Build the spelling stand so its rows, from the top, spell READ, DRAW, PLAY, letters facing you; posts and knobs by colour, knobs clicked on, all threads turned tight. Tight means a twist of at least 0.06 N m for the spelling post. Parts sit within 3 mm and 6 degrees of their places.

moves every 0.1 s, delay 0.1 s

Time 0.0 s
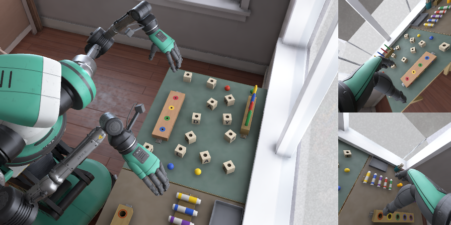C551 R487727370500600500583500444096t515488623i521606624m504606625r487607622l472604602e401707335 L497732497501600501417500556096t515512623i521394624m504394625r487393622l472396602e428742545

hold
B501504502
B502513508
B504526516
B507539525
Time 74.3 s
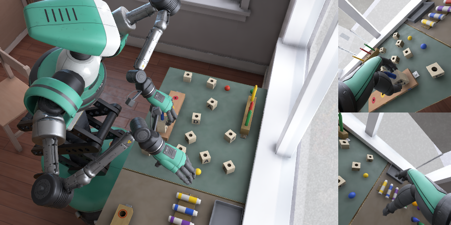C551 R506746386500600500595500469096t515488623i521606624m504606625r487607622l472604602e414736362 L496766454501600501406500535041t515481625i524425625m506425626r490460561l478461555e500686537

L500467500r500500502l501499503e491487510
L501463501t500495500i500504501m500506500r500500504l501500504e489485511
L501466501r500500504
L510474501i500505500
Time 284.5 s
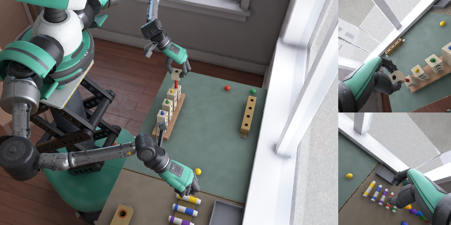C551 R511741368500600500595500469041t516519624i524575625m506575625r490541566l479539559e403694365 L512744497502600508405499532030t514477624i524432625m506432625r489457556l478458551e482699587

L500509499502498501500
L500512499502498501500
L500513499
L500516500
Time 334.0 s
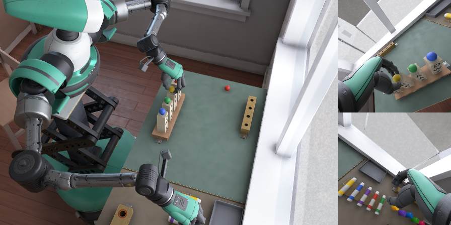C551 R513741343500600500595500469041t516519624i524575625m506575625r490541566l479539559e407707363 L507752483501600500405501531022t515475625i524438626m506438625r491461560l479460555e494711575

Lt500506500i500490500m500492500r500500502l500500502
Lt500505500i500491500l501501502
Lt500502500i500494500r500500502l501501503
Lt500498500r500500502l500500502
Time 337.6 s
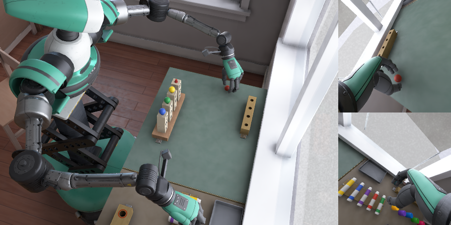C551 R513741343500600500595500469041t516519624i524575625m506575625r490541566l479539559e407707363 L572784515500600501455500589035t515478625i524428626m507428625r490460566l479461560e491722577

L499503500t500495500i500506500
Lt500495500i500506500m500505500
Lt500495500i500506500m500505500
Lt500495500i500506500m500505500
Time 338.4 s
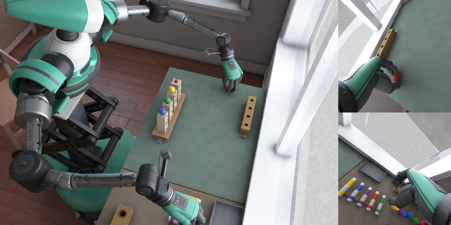C551 R513741343500600500595500469041t516519624i524575625m506575625r490541566l479539559e407707363 L572784515501600501455500589020t515472624i524438626m507436625r490460566l479461559e491723577

Lr500500497l501500497
Lt501494499m499502499r500500497l501500497
Lr500500497
Ll500499498
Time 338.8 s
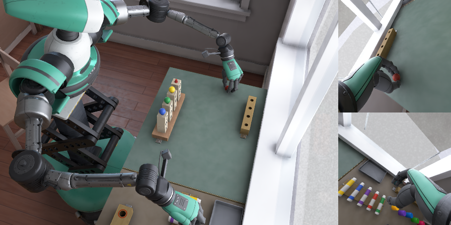C551 R513741343500600500595500469041t516519624i524575625m506575625r490541566l479539559e407707363 L572784515501600501455500589020t515471624i524437626m506436625r490460562l479461556e491723577

L500495500
L500487500500501500500r500499499l500499499
L498473500500504500500
L495458499500508500500
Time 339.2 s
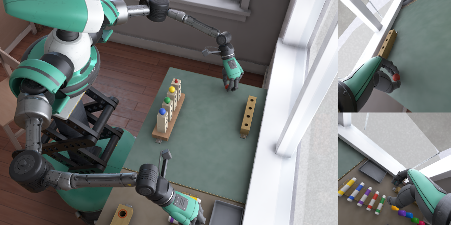C551 R513741343500600500595500469041t516519624i524575625m506575625r490541566l479539559e407707363 L571780515500600501457500590020t515471624i524437626m506436625r490459560l479460554e491721578

L488448496500511500500r500499499l500500499e500482507
L480447494500514500500e499481508
L470452491500517501500e497484509
L463457489500519501500
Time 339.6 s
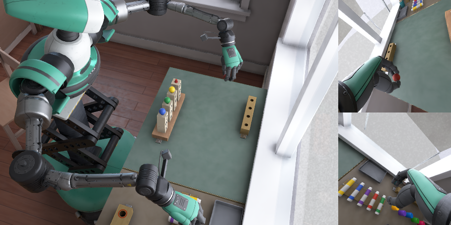C551 R513741343500600500595500469041t516519624i524575625m506575625r490541566l479539559e407707363 L564759513501600500474500597020t515471624i524437626m506436625r490459559l478460553e490714581

L455467487500519501500
L450476485500520500500
L446484484500520501500
L444491483500520501500
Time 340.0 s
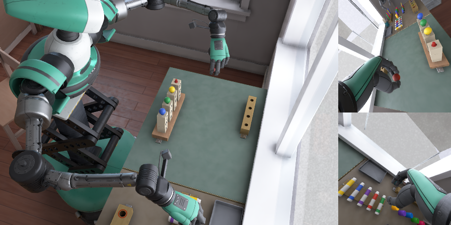C551 R513741343500600500595500469041t516519624i524575625m506575625r490541566l479539559e407707363 L547749508501600501498499600020t515471624i524437626m506436625r490459559l478460553e488712585

L443496482500519501500
L443499482500517501500e492497509
L447500484499514501500
L454500486499511501500
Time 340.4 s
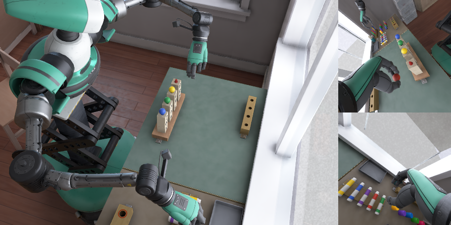C551 R513741343500600500595500469041t516519624i524575625m506575625r490541566l479539559e407707363 L525747501501600501522499597020t515471624i524437626m506436625r490459559l478460553e485712589

L464501489500507501500
L476500493500504501500
L487500496500502501500t500494499i499505499
hold
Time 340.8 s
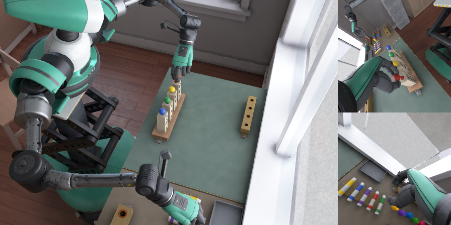C551 R513741343500600500595500469041t516519624i524575625m506575625r490541566l479539559e407707363 L512748497501600501531499595020t515471624i524438626m506436625r490459559l478460553e483711591

hold
L500500500
hold
hold
L499503501
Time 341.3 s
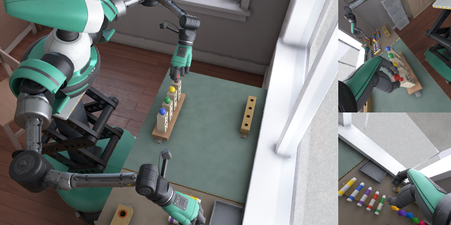C551 R513741343500600500595500469041t516519624i524575625m506575625r490541566l479539559e407707363 L511748497501600501532499595019t514471625i524438626m506436625r490459559l478460553e483711591

L499505502
L500506502
L500506501
L500506500
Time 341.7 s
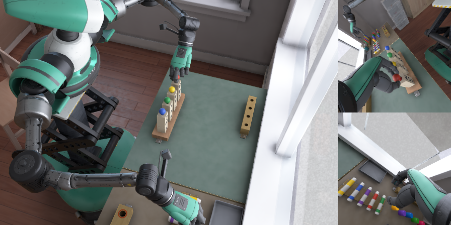C551 R513741343500600500595500469041t516519624i524575625m506575625r490541566l479539559e407707363 L511750498500600501531499595019t514471625i524438626m506436625r490459559l478460553e482712591

L500505500
L500503500
L500503500
hold
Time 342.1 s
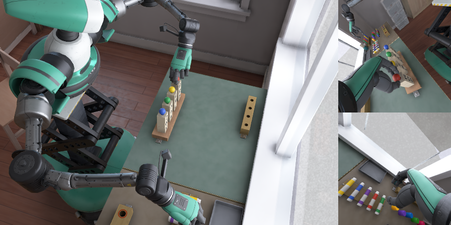C551 R513741343500600500595500469041t516519624i524575625m506575625r490541566l479539559e407707363 L511752498500600501532499595019t514471625i524438626m506436625r490459559l478460553e482712591

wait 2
Lt501497499i500502499m500501500
L500501500t500499500i500501500m500501500
Lt500501500i500499500m500499500
Lt500502500i500498500m500498500
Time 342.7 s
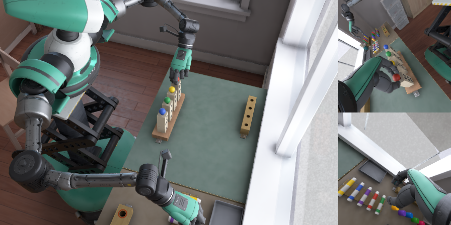C551 R513741343500600500595500469041t516519624i524575625m506575625r490541566l479539559e407707363 L511752498501600501532499595020t514472625i524437626m506436625r490459559l478460553e482713591

L500498499t500502500i500497500m500497500
L500496499t500503500i500497500m500497500
L500492499i500494500m500497500r500500502l500500502
L500489499t501495500i500506499m501503500r500501507l501501506
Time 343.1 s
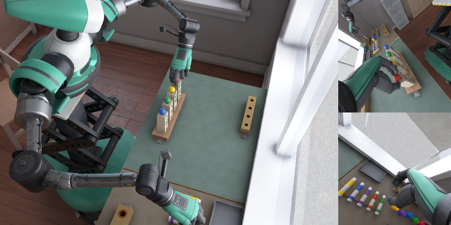C551 R513741343500600500595500469041t516519624i524575625m506575625r490541566l479539559e407707363 L511751497501600501531499595027t514475625i524433626m506432625r490459559l478460554e482712591

L499488500t501493500i500508499
L499490500t501493500m500505500
L500494500t501494500i499506500m500505500
L500497500t500495500i500505500m500505500
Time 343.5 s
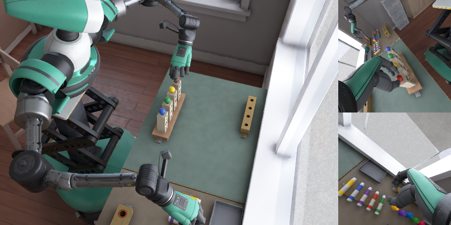C551 R513741343500600500595500469041t516519624i524575625m506575625r490541566l479539559e407707363 L511747497501600501532499595013t515467625i524441625m506437625r490460566l479461559e483712590

Lt500495500i500505500m500505500
Lt500495500i500506500m500505500
L500501500t500494500m500505500
L500503500t500494500m500505500
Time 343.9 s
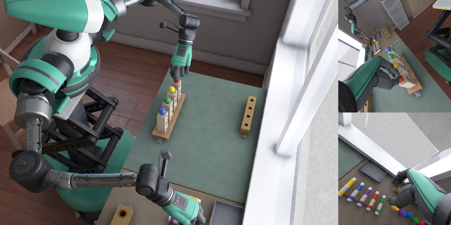C551 R513741343500600500595500469041t516519624i524575625m506575625r490541566l479539559e407707363 L511747497501600501532499595000t515461625i524448626m506444625r490460566l479461559e483712591

L500505500m500505500
L500506500t500495498i499503499m500502499
L500509500t502479491i497510495m499508495r500500498l500500499
L499511501t504467483i495517492m498514491r500500497l500500497
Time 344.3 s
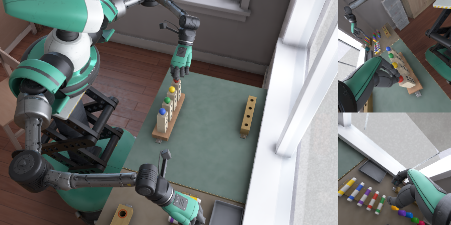C551 R513741343500600500595500469041t516519624i524575625m506575625r490541566l479539559e407707363 L511748497501600500531499595000t515459625i523450625m506447625r490459566l479461559e483712591

L500511500t503472487i496514494m499511494
L499513500t502478491i497511496m498508497r500500497l500500498
L500513500t502484494i498508497m498502500r500500497l500499498
Lt502490497i500505499m499500501r500499498
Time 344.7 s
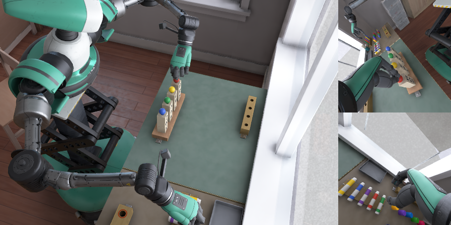C551 R513741344500600500595500469041t516519624i524575625m506575625r490541566l479539559e407707363 L511748497501600500531500595000t515458625i524451625m506451623r490460562l479460556e482712591

Lt501492498m500499501r500499500
Lt501492497l500500501
hold
L499510500r500500501
L499505500
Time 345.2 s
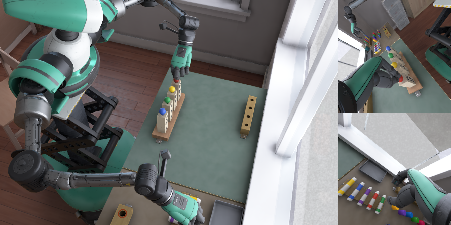C551 R513741344500600500595500469041t516519624i524575625m506575625r490541566l479539559e407707363 L511748497501600500531499595000t515459624i524452625m506451623r490459562l478460556e483712591

L500501500t501493498i499501500m500497501l501501501
L500498500t500503500i500492502m501490502r500501502l500500501
L499497500t500513500i501484501m501483502r499500502l501501503
Lt500517500i501480501m500484501
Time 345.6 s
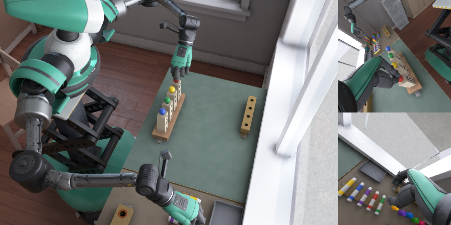C551 R513741343500600500595500469041t516519624i524575625m506575625r490541566l479539559e407707363 L511747497501600501532499595004t515462624i524445626m506441625r490459564l479460558e483712590

Lt500514500i500483500r500500502l500500502
Li499493499m500495500l500500501
L500502500
L500504500
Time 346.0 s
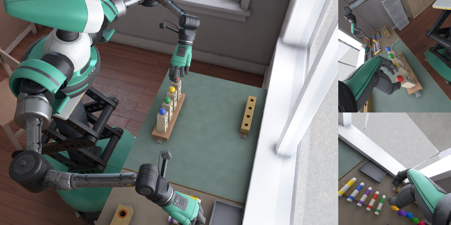C551 R513741343500600500595500469041t516519624i524575625m506575625r490541566l479539559e407707363 L511747497501600501532499595030t515475624i524431626m506430625r490459566l479461560e483712591

L500507500
L500509500
L500509500e500498500
L500507500
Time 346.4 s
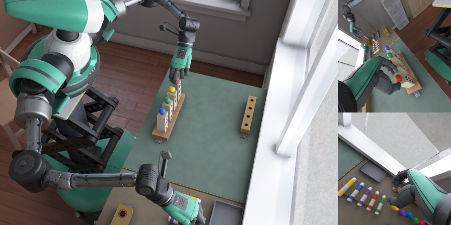C551 R513741343500600500595500469041t516519624i524575625m506575625r490541566l479539559e407707363 L511751497500600501532499595031t515476624i524431625m507430625r490459566l479461560e482712591

L500505500t500494500i500505500m500505500
L500504500
Li500505500m500505500
Lt500501500i500505500m500505500
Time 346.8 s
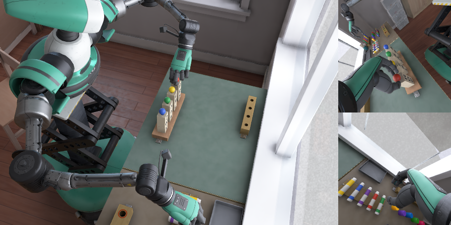C551 R513741343500600500595500469041t516519624i524575625m506575625r490541566l479539559e407707363 L511752497501600501532499595022t515472625i524436625m507435625r490459566l479461560e482712591

Li500505500m500505500
Lm500505500
Lt500496499i500501499m500501499
Lt501490498i499502499m500502499r500500499l500500499
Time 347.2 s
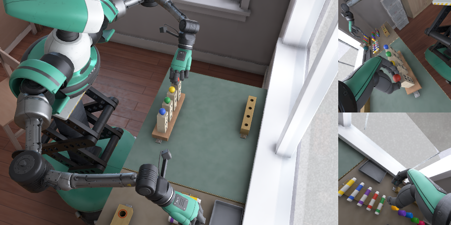C551 R513741343500600500595500469041t516519624i524575625m506575625r490541566l479539559e407707363 L511752497501600501532499595021t515474625i524439626m507439626r490459566l479461560e482712591

Lt501486497i499504499m499503498r500500497l500500497
L500499501i499506498m499505498l501500497
L500498500i499507498m500506498r500500497
L500497500r500500497l501499498
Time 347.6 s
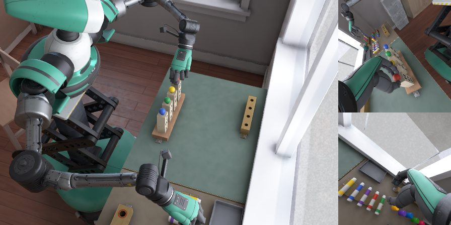C551 R513741343500600500595500469041t516519624i524575625m506575625r490541566l479539559e407707363 L511752497500600501532499595018t515471624i524438626m506439625r490459563l479461557e482712591

Ll501500498
L499497500t500488497r500500497l500500498
Ll500500498
Lr500499497l500500498
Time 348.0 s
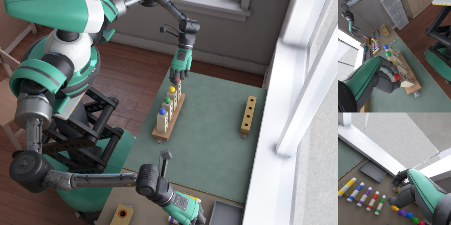C551 R513741343500600500595500469041t516519624i524575625m506575625r490541566l479539559e407707363 L511752497500600501531499595018t515471624i524438626m507438626r490459560l479461554e482712591

hold
Lt500491498i499505499m500504498l500500499
L499499500t500497499i500502499m500501499r500501501
Lt500501500i500499500m500499500l500500501
L499500500t500501500m500499500
Lt500501500i500498500m500498500
L500500500t500502500i500497500m500498500
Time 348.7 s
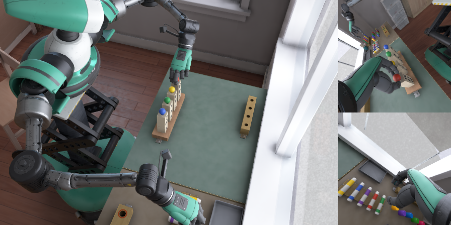C551 R513741343500600500595500469041t516519624i524575625m506575625r490541566l479539559e407707363 L511752497501600500531499595022t515474625i524437626m507437626r491460559l479461554e482712591

Lt500505500i500493500m500493500r500500501l500500501
Lt500506500i500493500m500493500r500500502l500500502
Lt500503500l501501503
Lr500500502
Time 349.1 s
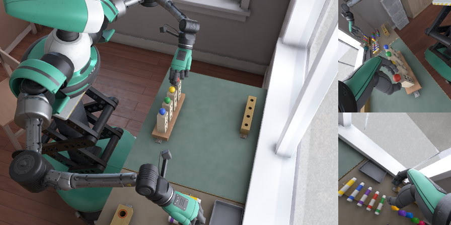C551 R513741343500600500595500469041t516519624i524575625m506575625r490541566l479539559e407707363 L511752497501600501532499595035t515479625i524429626m507429626r491460561l479461555e482712591

L500497500t500499500r500500502l501501502
L500491500l500500502
L500482500t500504500i500496500m500496500r499500502
L500472501t500508500i500491500m500491500r499500502
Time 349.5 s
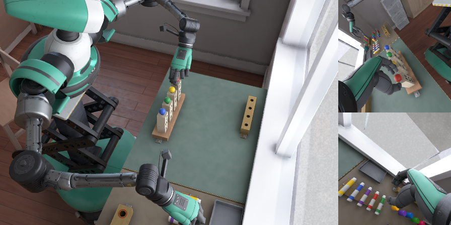C551 R513741343500600500595500469041t516519624i524575625m506575625r490541566l479539559e407707363 L511750497501600501532499595035t515478625i524429626m507429626r491460563l479462558e482712591

L502464505r500500502l500500501
L506460511r500500502l500500501
L511463519r500500502
L517470527
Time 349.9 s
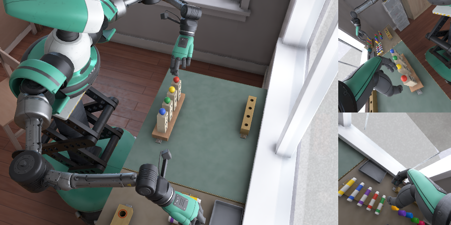C551 R513741343500600500595500469041t516519624i524575625m506575625r490541566l479539559e407707363 L513736500501600500531499595051t515485625i524420626m507420626r490460565l479462559e483709590

L519480531
L518488529
L514495523
L510498515
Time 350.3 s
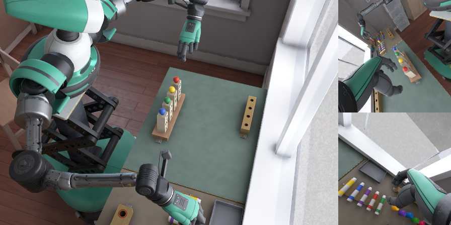C551 R513741343500600500595500469041t516519624i524575625m506575625r490541566l479539559e407707363 L520728511500600500531500595051t515486625i524420626m507420626r490460566l479461559e481707593

L505500509
hold
L500500501
hold
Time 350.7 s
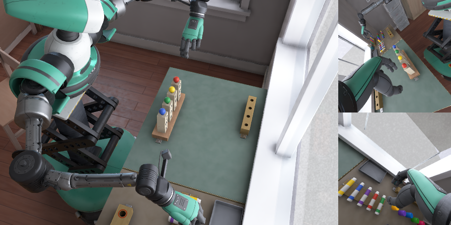C551 R513741343500600500595500469041t516519624i524575625m506575625r490541566l479539559e407707363 L522728515500600500531499595051t515486625i524420626m507420626r490460566l479461559e480707593

hold
hold
hold
hold
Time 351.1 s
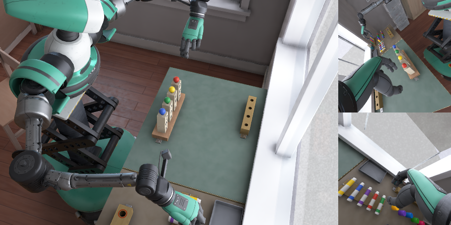C551 R513741343500600500595500469041t516519624i524575625m506575625r490541566l479539559e407707363 L522728515500600501531499595051t515486625i524420626m507420626r490460566l479461559e480707593

hold
hold
hold
hold
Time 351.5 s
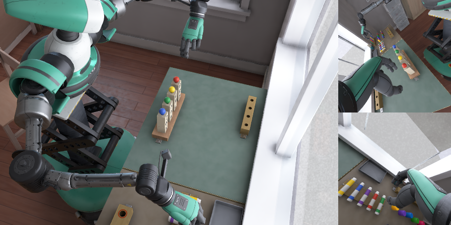C551 R513741343500600500595500469041t516519624i524575625m506575625r490541566l479539559e407707363 L522728515500600501531499595051t515486625i524420626m507420626r490460566l479461559e480707593

done
